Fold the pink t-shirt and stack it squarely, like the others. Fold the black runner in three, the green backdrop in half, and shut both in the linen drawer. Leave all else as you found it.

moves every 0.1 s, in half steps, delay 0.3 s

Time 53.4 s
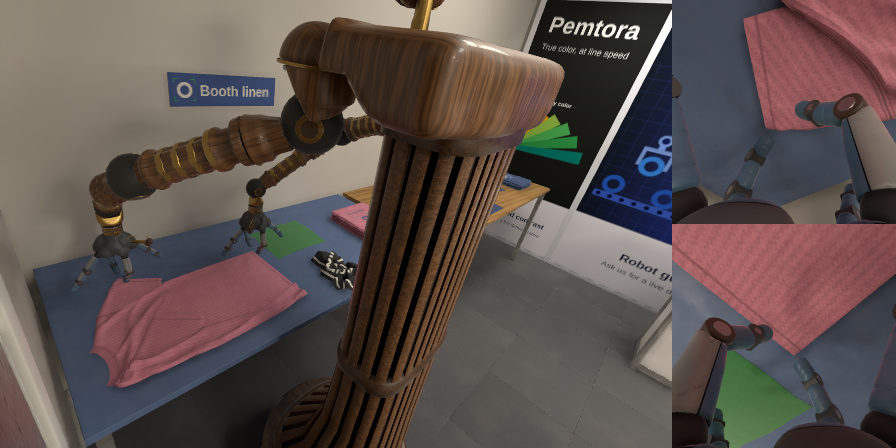C528 R438713571500600500429500571045t500468679i646500657m500532679r354500657e518579596 L333713500501600500580499440045t500532679i646500658m500468679r355500658e395585437

R503514501 L504512501
R502508499 L504506501
R504502499
hold
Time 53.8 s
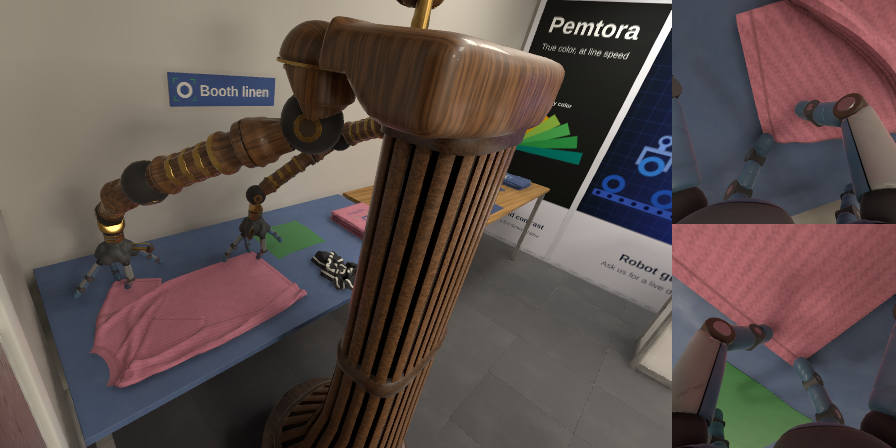C528 R438720571500600500428500570045t500468679i646500657m500532679r354500657e517583593 L333720501501600500580500440045t500532679i646500658m500468679r355500658e398591442

Rt500499500 Lm501499501
Rt500501500
R504502499t500505500m500496500 L506500498t500496501m500504501
R505502496t500504500 L508502497t500496500
R507502495t500504500m500496500 L509502497t500495500m500504500
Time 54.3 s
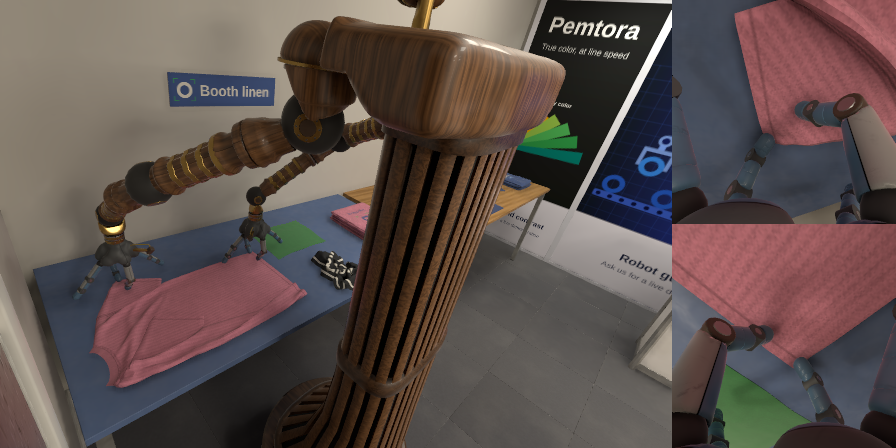C528 R438721571500600500428500570044t500469679i646500657m500532679r354500657e517584593 L333721501500600500580500440044t500532679i646500658m500468678r355500658e399592444

R507502495t500504500m500496500 L511502494t500495500m500505500
R507502495m500496501 L511502494
R508502497t500503501m500496501 L509502497t500496501m500503501
R508502497t500503501m500496501 L509502497t500496501m500503501
